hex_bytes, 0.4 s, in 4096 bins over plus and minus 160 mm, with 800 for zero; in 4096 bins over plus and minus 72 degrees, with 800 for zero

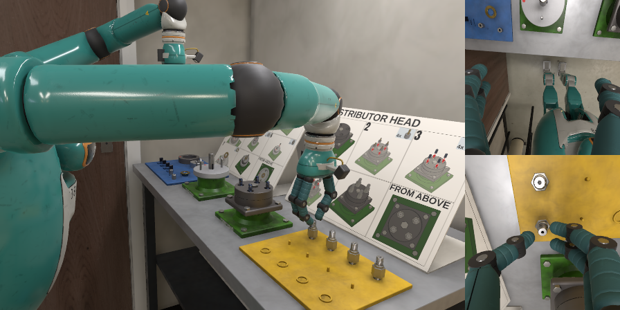R 178 294 691, -1 100 1, -87 0 -49, 18, tips 0 -18 146, 12 17 146, -12 17 146. L -155 81 942, 0 100 0, 49 0 -87, 126, tips 0 75 145, 12 -74 147, -12 -74 147. Base. Camera 355, 1 23 97, 100 -2 0

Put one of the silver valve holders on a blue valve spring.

8017FA867800800800DB5800800800800800800800800800800800800800800800000800800800800800800800800800800800800
